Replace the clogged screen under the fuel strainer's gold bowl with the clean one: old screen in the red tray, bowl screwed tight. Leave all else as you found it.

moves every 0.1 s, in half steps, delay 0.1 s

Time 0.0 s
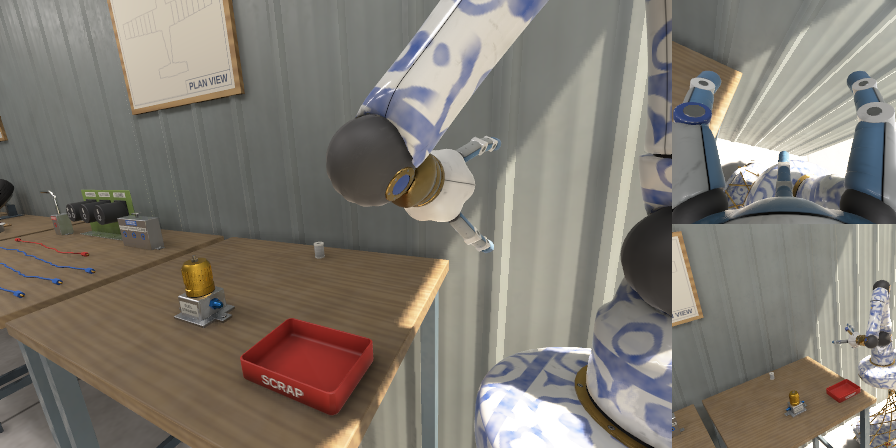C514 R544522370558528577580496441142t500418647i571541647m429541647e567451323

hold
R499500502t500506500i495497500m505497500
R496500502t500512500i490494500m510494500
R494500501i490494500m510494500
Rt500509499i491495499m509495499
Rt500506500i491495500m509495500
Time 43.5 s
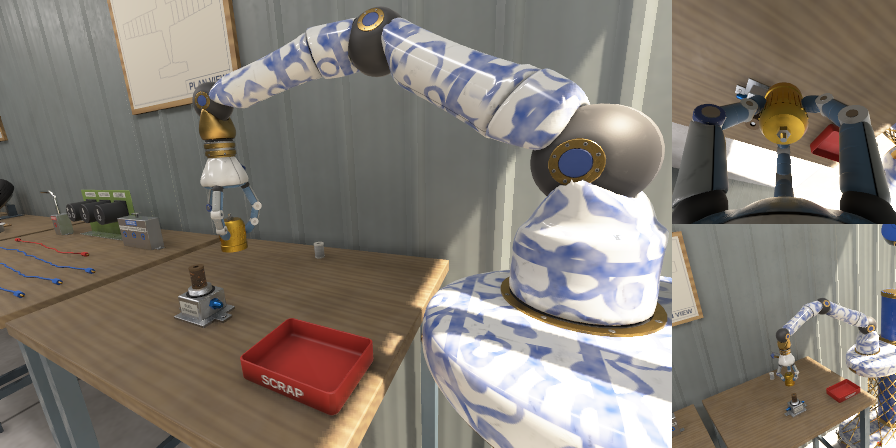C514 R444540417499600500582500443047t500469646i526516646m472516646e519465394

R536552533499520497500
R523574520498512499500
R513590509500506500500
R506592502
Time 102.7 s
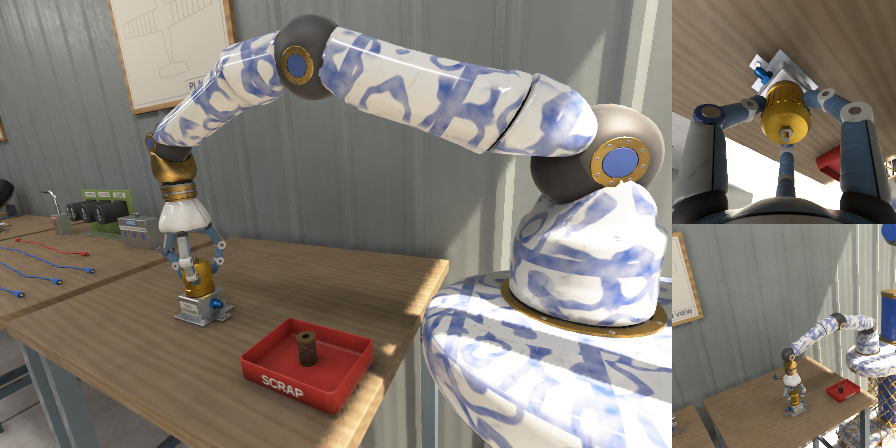C514 R426556401500600500596500471048t500469646i532514646m477519645e495476364

R502494504500500500500t500498500i501501500m498500500
R501482503500496500500t500499499m499500499
R502462501500492500500t500495500i504503500m495502499
R503436499502486501500t500488500i508507500m487504500
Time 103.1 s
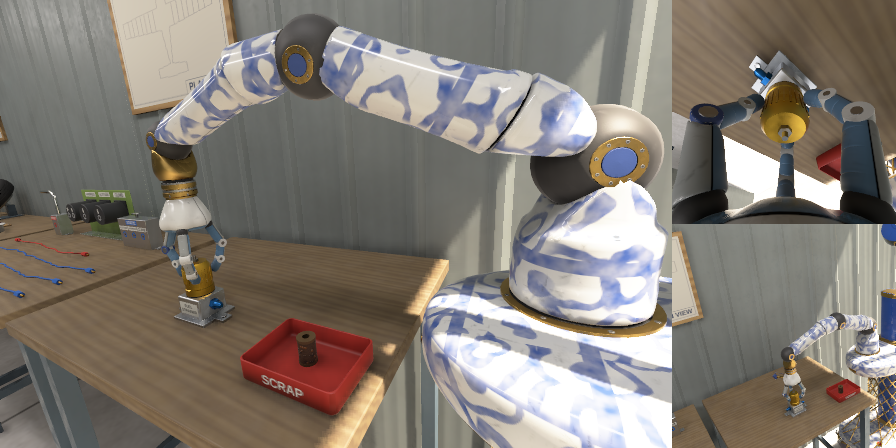C514 R426555402500600500596500471054t500466646i533514646m473521646e495475364

R509420497504482505500t500484501i512510500m480506500
R521422490507480512500t500481501i514512500m481507501
R534434484511478519500t500481500i516512500m483507500
R543446482515480524500t500481500i516511500m485508500
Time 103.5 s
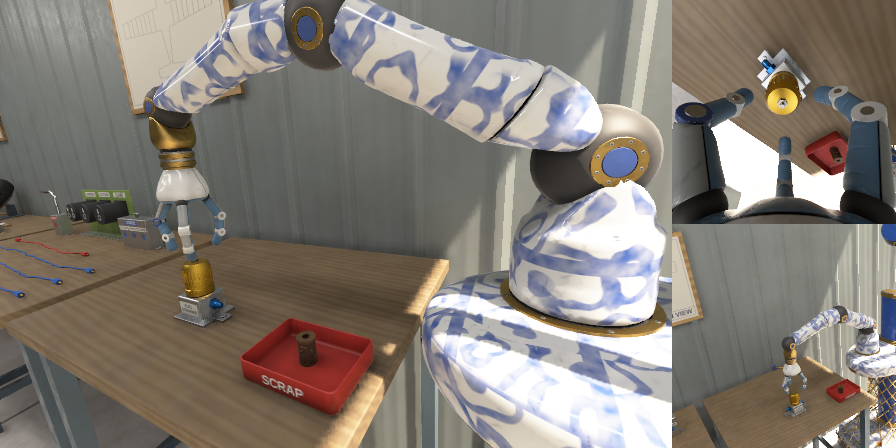C514 R428540401495600503598505482084t500450647i544523647m456526646e500464361

R546452480514480526500t500482500i516510500m484508500
R547456483514482526500t500482500i516510500m484509500
R543462485514482523500t500486500i513508500m486508500
R535470487511486517500
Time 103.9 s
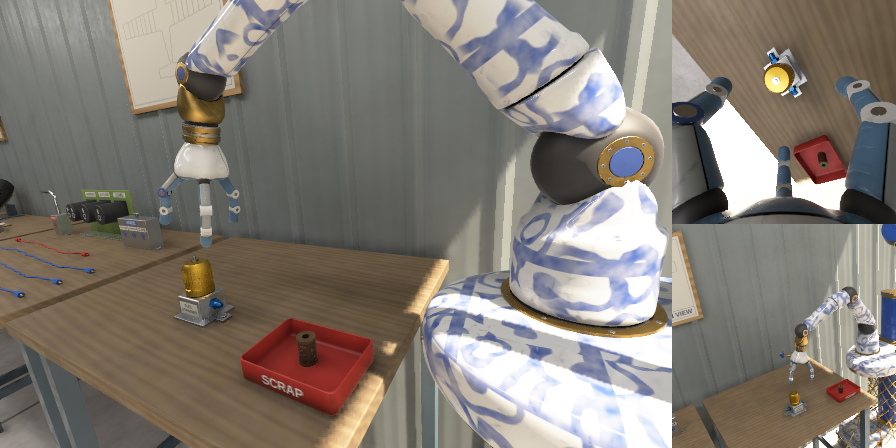C514 R435531398478597510597522496124t500430647i561535647m440535647e518444353

R524480489507490512500t500496500
R512490496503496507500t500499500
Ri499500500
R500500500
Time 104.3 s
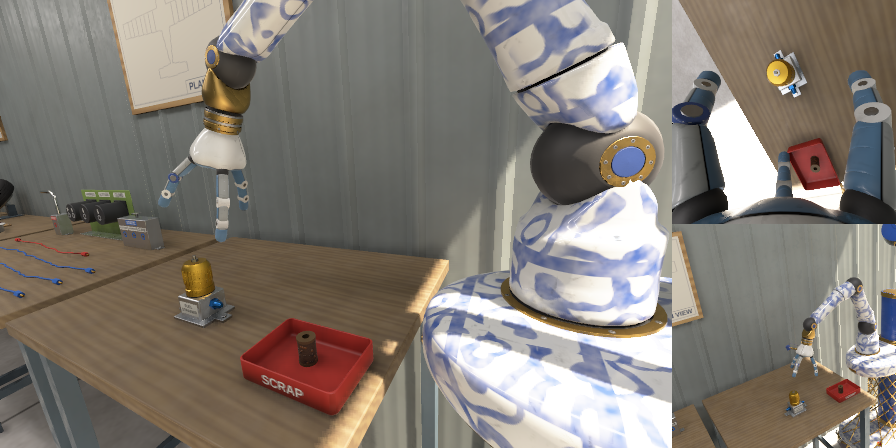C514 R442526395465593514594534507142t500418647i572541647m428541647e528437351

hold
hold
hold
hold
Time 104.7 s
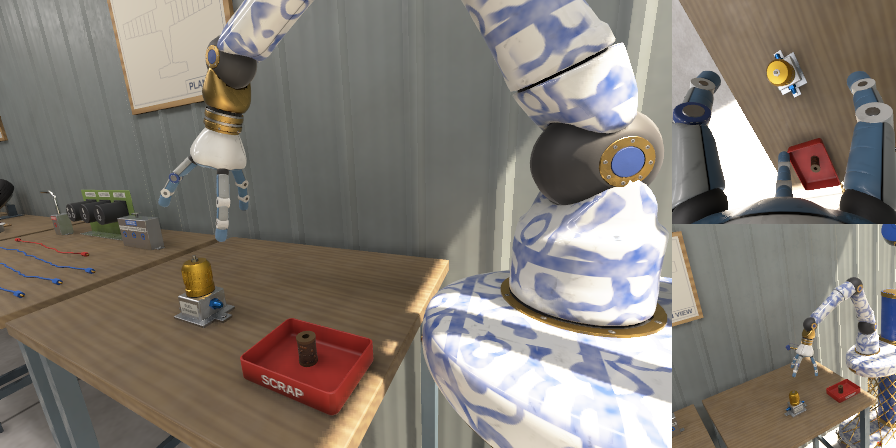C514 R441526395465593514594534507142t500418647i571541647m429541647e528437351

hold
hold
hold
hold
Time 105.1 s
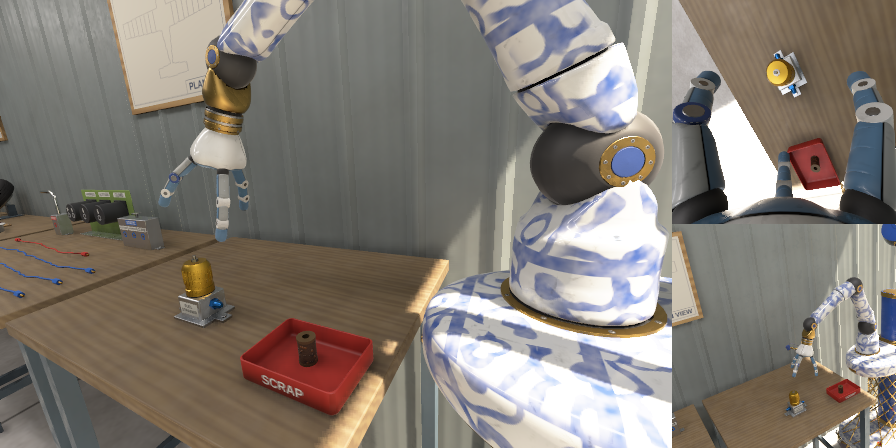C514 R441526395465593514594534506142t500418647i571541647m429541647e528437351

hold
hold
hold
hold
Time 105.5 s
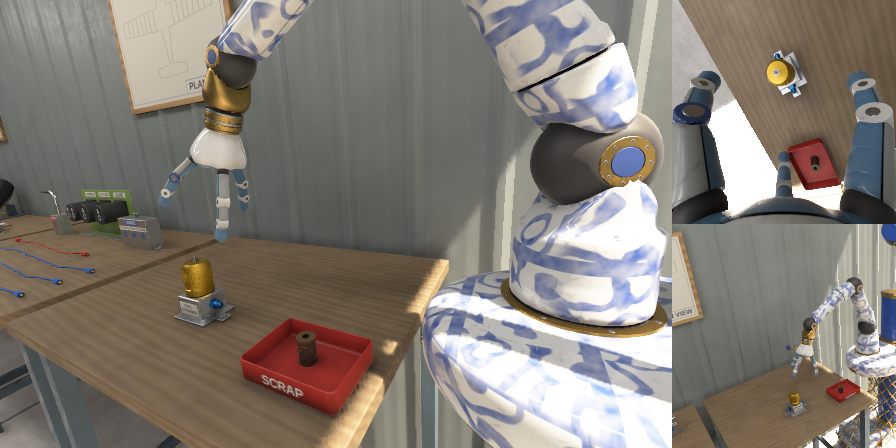C514 R441526395465593514594534506142t500418647i571541647m429541647e528437351

done
